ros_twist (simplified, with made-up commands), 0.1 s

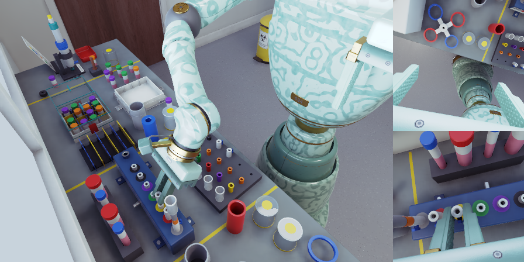R 644 -18 106, 54 -4 -84, -8 -100 0, 14. L 444 257 410, 0 0 -100, 0 -100 0, 110. Base. Camera 768 296 657, -41 -55 -73, -77 64 -4

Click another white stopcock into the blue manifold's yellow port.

right_twist: {linear: {x: 0.004, y: -0.001, z: -0.016}, angular: {x: 0.00, y: 0.00, z: 0.00}}
right_gripper: {position: 0.000}
left_twist: {linear: {x: 0.000, y: 0.000, z: 0.000}, angular: {x: 0.00, y: 0.00, z: 0.00}}
left_gripper: {position: 0.110}
cmd_vel: {linear: {x: 0.000, y: 0.000}, angular: {z: 0.00}}
